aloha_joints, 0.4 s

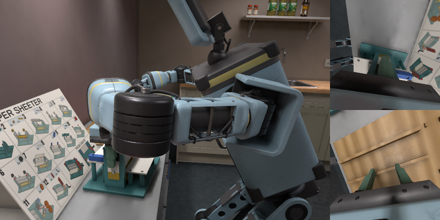R joints 119 66 -100 104 -74 69 -48, 482 -307 53, -3 36 -93, 99 -14 -8, 56. L joints 130 48 -100 117 -84 85 -27, 449 205 114, -1 0 -100, 99 -10 -1, 0. Torso joints 377. Base. Camera 256 834 471, 5 -96 -27, -100 -6 3
[2.262, 0.837, -1.747, 2.047, -1.470, 1.482, -0.478, 0.00, 2.078, 1.154, -1.750, 1.813, -1.286, 1.199, -0.840, 0.51, 0.377, 0.000, 0.000, 0.000]

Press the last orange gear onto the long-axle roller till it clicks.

[2.277, 0.835, -1.763, 2.046, -1.464, 1.473, -0.478, 0.00, 2.194, 1.100, -1.870, 1.742, -1.476, 1.343, -0.844, 0.51, 0.377, 0.000, 0.000, 0.000]
